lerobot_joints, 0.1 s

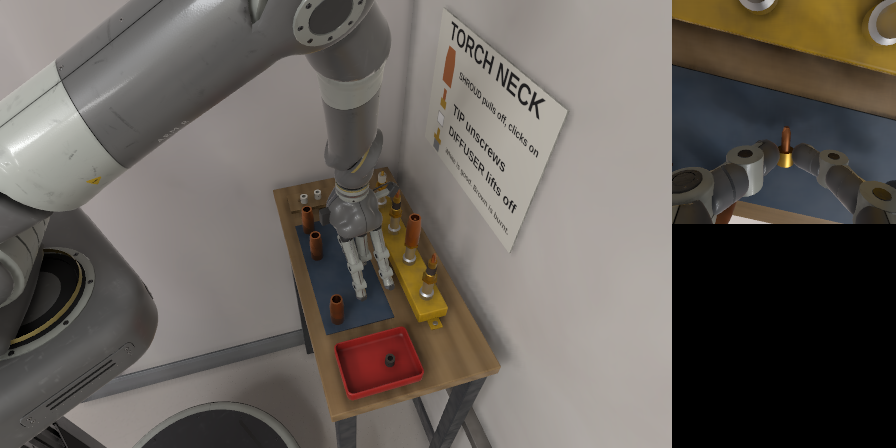R joints 33 56 33 112 131 -34 -22, 542 -38 912, 1 3 -100, -32 -95 -3, 10, tips 0 -16 176, 30 105 172, 0 17 178, -30 101 174. Torso joints 938. Base. Camera 126 -442 1611, 47 50 -73, 71 -71 -3
{"j1.pos": 33.4, "j2.pos": 55.5, "j3.pos": 32.5, "j4.pos": 112.3, "j5.pos": 130.9, "j6.pos": -33.9, "j7.pos": -22.1, "grip.pos": 6, "thumb_x.pos": 0.0, "thumb_y.pos": -16.2, "thumb_z.pos": 175.9, "index_x.pos": 30.3, "index_y.pos": 105.1, "index_z.pos": 172.1, "middle_x.pos": 0.0, "middle_y.pos": 16.9, "middle_z.pos": 177.9, "ring_x.pos": -30.3, "ring_y.pos": 100.7, "ring_z.pos": 173.6, "t1.pos": 938.0, "forward.pos": 0.0, "left.pos": 0.0, "turn_left.pos": 0.0}

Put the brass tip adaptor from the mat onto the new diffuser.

{"j1.pos": 33.8, "j2.pos": 55.0, "j3.pos": 33.0, "j4.pos": 112.5, "j5.pos": 131.5, "j6.pos": -34.4, "j7.pos": -22.3, "grip.pos": 0, "thumb_x.pos": 0.0, "thumb_y.pos": -12.5, "thumb_z.pos": 174.5, "index_x.pos": 30.3, "index_y.pos": 110.5, "index_z.pos": 168.2, "middle_x.pos": 0.0, "middle_y.pos": 10.3, "middle_z.pos": 175.7, "ring_x.pos": -30.3, "ring_y.pos": 100.3, "ring_z.pos": 173.8, "t1.pos": 938.1, "forward.pos": 0.0, "left.pos": 0.0, "turn_left.pos": 0.0}
